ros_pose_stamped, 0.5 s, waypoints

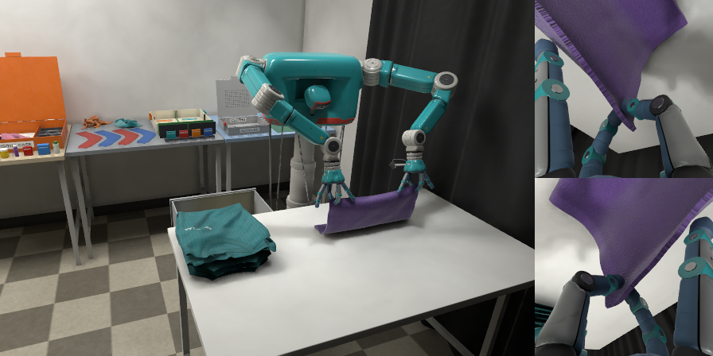R 490 3 961, 30 7 -95, 93 21 31, 0, tips 0 -9 120, 83 0 119, 0 5 118, -75 0 122. L 409 376 961, 30 6 -95, -93 -20 -30, 0, tips 0 6 120, 83 0 119, 0 -6 120, -85 0 117. Base. Camera 1773 -472 1615, -91 15 -39, 15 99 3
right_pose: {position: {x: 0.4901, y: 0.0031, z: 0.9613}, orientation: {x: 0.616, y: 0.772, z: 0.123, w: 0.097}}
right_gripper: {position: 0.0004}
right_thumb: {thumb_x: 0.0000, thumb_y: -0.0087, thumb_z: 0.1202}
right_index: {index_x: 0.0832, index_y: 0.0000, index_z: 0.1187}
right_middle: {middle_x: 0.0000, middle_y: 0.0051, middle_z: 0.1184}
right_ring: {ring_x: -0.0752, ring_y: 0.0000, ring_z: 0.1220}
left_pose: {position: {x: 0.4089, y: 0.3755, z: 0.9613}, orientation: {x: -0.767, y: 0.622, z: -0.099, w: 0.118}}
left_gripper: {position: 0.0000}
left_thumb: {thumb_x: 0.0000, thumb_y: 0.0058, thumb_z: 0.1197}
left_index: {index_x: 0.0832, index_y: 0.0000, index_z: 0.1187}
left_middle: {middle_x: 0.0000, middle_y: -0.0059, middle_z: 0.1203}
left_ring: {ring_x: -0.0851, ring_y: 0.0000, ring_z: 0.1175}
base: {forward: 0.0000, left: 0.0000, turn_left: 0.000}

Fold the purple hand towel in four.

right_pose: {position: {x: 0.4882, y: 0.0032, z: 0.9796}, orientation: {x: 0.617, y: 0.772, z: 0.123, w: 0.095}}
right_gripper: {position: 0.0000}
right_thumb: {thumb_x: 0.0000, thumb_y: 0.0080, thumb_z: 0.1083}
right_index: {index_x: 0.0855, index_y: 0.0000, index_z: 0.1178}
right_middle: {middle_x: 0.0000, middle_y: -0.0168, middle_z: 0.1012}
right_ring: {ring_x: -0.0755, ring_y: 0.0000, ring_z: 0.1219}
left_pose: {position: {x: 0.4082, y: 0.3757, z: 0.9791}, orientation: {x: -0.768, y: 0.622, z: -0.097, w: 0.116}}
left_thumb: {thumb_x: 0.0000, thumb_y: -0.0104, thumb_z: 0.1080}
left_index: {index_x: 0.0849, index_y: 0.0000, index_z: 0.1172}
left_middle: {middle_x: 0.0000, middle_y: 0.0201, middle_z: 0.0985}
left_ring: {ring_x: -0.0858, ring_y: 0.0000, ring_z: 0.1173}
base: {forward: -0.0005, left: 0.0000, turn_left: 0.000}
